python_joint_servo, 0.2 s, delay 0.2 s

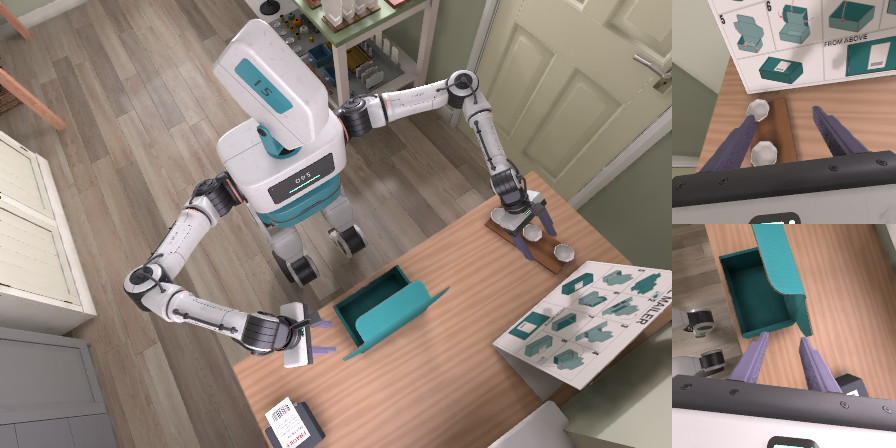R joints 120 43 -104 85 121 -78 -24, 537 -165 1019, 16 37 -91, 91 -42 -1, 50. L joints 114 67 -123 90 64 -49 43, 632 505 893, 65 24 -72, 19 -97 -15, 90. Torso joints 260. Base. Camera 682 -133 1954, -39 14 -91, 53 84 -9
right.servo_j([2.100, 0.752, -1.815, 1.482, 2.118, -1.354, -0.427])
right.gripper.move(0.050)
left.servo_j([1.994, 1.172, -2.147, 1.563, 1.117, -0.854, 0.752])
left.gripper.move(0.090)
torso.move(0.260)
base.move(0.000, 0.000, 0.000)

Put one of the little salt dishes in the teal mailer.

right.servo_j([2.000, 0.581, -1.776, 1.082, 2.214, -1.503, -0.917])
left.servo_j([1.864, 1.028, -2.106, 1.181, 1.370, -0.853, 0.728])
